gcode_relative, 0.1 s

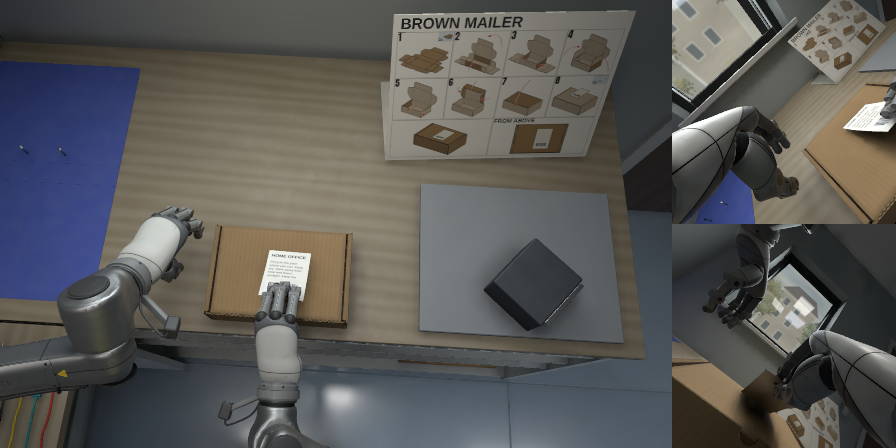R 560 -15 996, 85 -4 -53, 53 7 85, 0, tips 17 43 133, 24 56 134, 6 54 135, -12 51 130. L 615 144 1029, 19 0 -98, -95 25 -18, 45, tips 14 -20 134, 25 -81 136, 7 -81 135, -11 -82 131. Base. Camera 378 -117 1882, 33 2 -94, 6 -100 0

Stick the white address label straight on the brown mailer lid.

T1 G91 G1 X2.5 Y0.2 Z-4.0 A-0.1 B3.4 C-0.1 S0.3
T1 M100 (thumb) -1.0 0.8 -0.1
T2 G91 G1 X1.8 Y-8.7 Z0.5 A0.5 B2.2 C-3.4 S44.6
